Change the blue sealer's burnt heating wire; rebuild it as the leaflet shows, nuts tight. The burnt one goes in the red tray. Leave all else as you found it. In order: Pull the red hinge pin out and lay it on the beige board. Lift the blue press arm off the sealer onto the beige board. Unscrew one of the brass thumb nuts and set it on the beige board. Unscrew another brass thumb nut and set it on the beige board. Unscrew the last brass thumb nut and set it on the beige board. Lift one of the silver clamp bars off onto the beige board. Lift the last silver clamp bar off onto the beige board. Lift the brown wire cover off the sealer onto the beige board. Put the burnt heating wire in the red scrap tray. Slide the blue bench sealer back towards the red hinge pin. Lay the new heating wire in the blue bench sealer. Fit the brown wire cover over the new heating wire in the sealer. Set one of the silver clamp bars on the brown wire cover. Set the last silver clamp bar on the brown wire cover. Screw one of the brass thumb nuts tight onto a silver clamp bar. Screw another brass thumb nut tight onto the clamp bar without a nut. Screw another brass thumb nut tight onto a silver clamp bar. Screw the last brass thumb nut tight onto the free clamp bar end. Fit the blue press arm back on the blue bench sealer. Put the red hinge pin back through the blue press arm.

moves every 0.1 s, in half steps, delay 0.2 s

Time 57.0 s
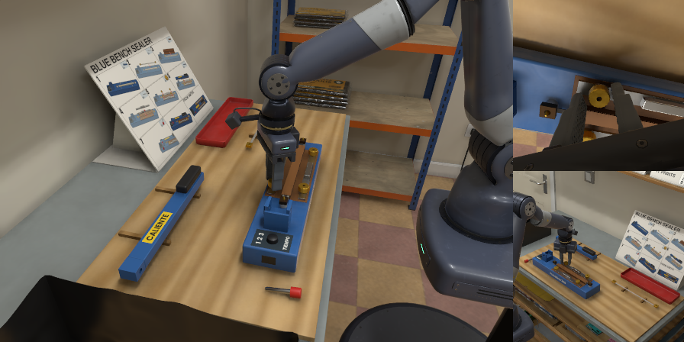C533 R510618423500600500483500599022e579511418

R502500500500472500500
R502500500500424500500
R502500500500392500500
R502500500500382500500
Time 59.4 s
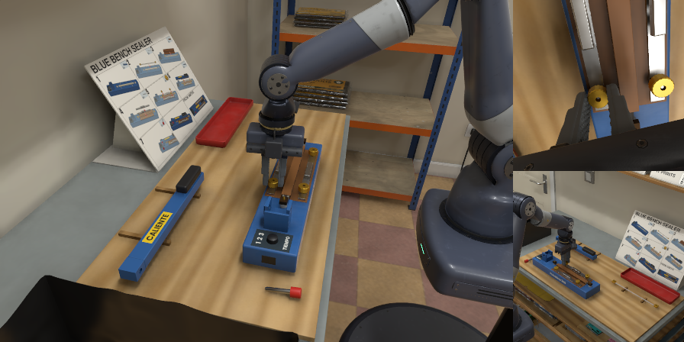C533 R510617423500600500600500507021e579511418

R502500500500382500500
R502500500500382500500
R502500500500410500500
R502500500500456500500
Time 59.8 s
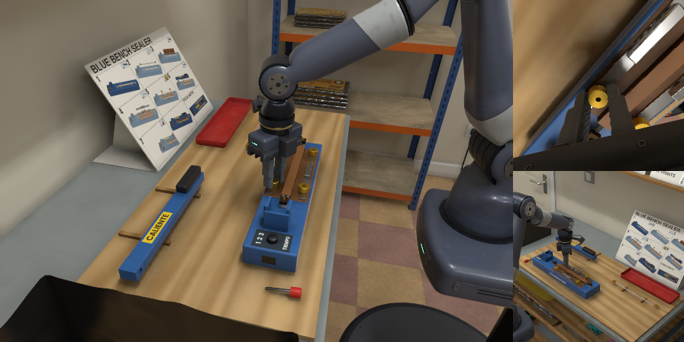C533 R510617423500600500547500588021e579511418

hold
hold
R502500500500500500510
hold
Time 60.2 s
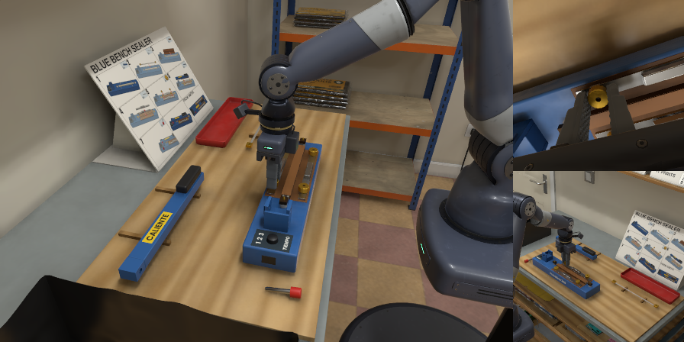C533 R510617423500600500529500596021e579511418

hold
hold
R500498502500508500500
R500494502500550500500
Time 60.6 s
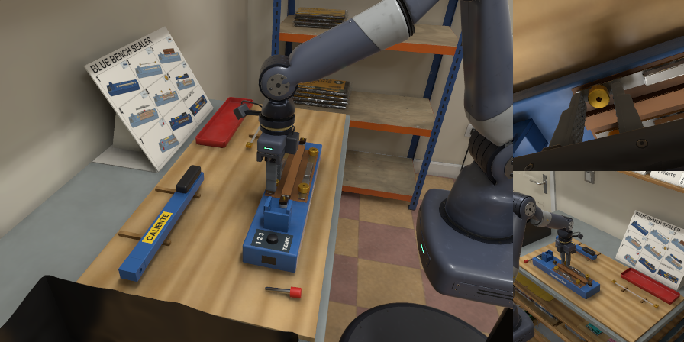C533 R510618423500600500529500596031e579511418

R502490502500594500500
R502490500500614500500
R502496500500618500500
R502500500500620500500
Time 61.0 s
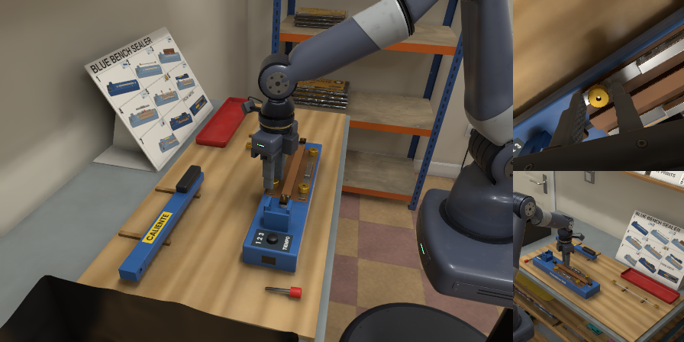C533 R510616423500600500570500572031e580510418

R502500502500618500500
R500498502500618500500
R500498500500616500500
R502500500500618500500
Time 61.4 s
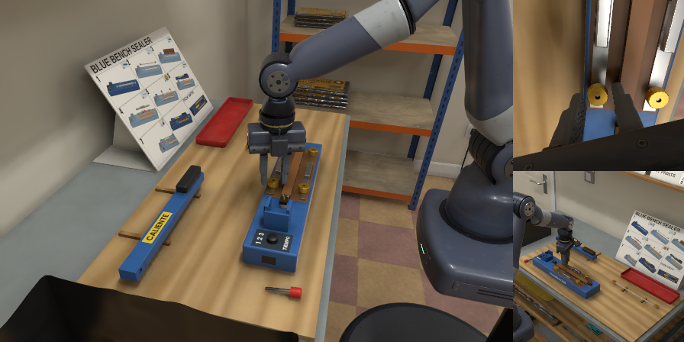C533 R510616423500600500599500490031e580510418

R502500500500616500500
R502498502500616498500
R502498502500618498500
R502500502500620500500
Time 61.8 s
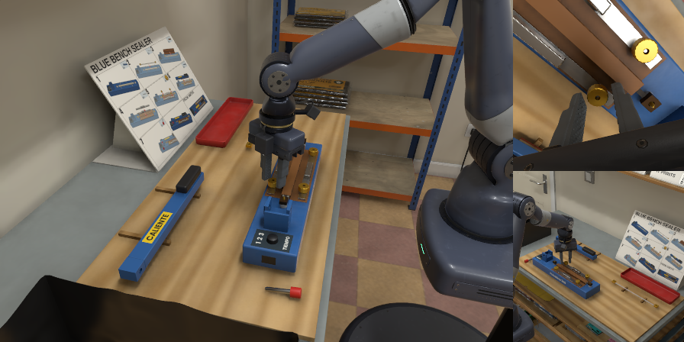C533 R510616423500600500555500416031e580510418

R502500500500618500500
R502498500500616500500
R502498500500618500500
R502498500500618500500
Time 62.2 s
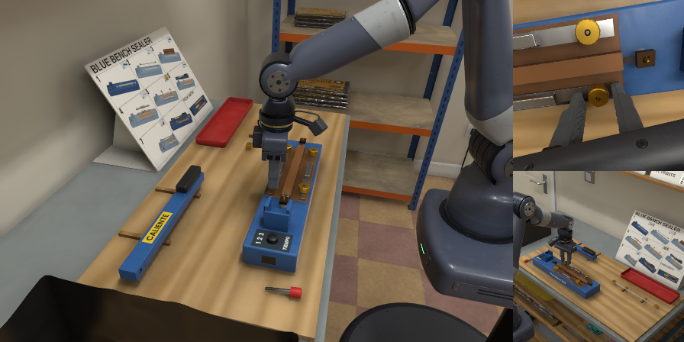C533 R510616423500600500458500409031e580510418

R500498502500618500500
R500500502500618500500
R502500502500618500500
R502498500500620500500
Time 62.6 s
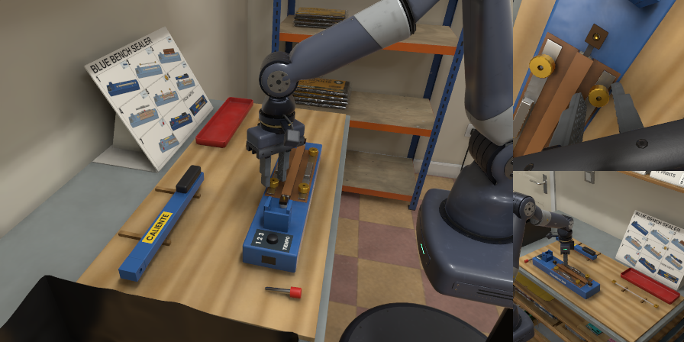C533 R510616423500600500406500465031e580510418

R502498500500618500500
R502500500500616500500
R502500502502618500500
R502504502502618500500
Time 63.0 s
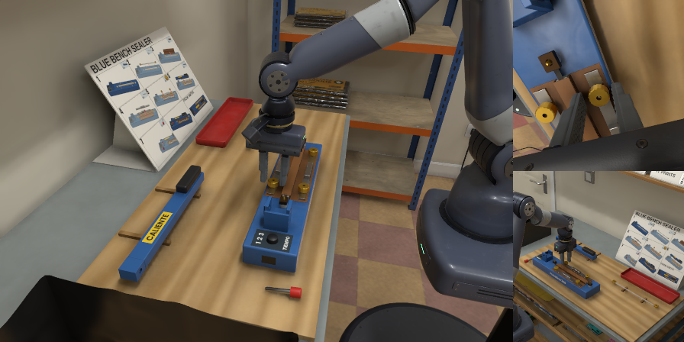C533 R510616423500600500414500552031e580510418

R502506500500610500481
R502506500500570500500
R502502502500524500500
R502500500
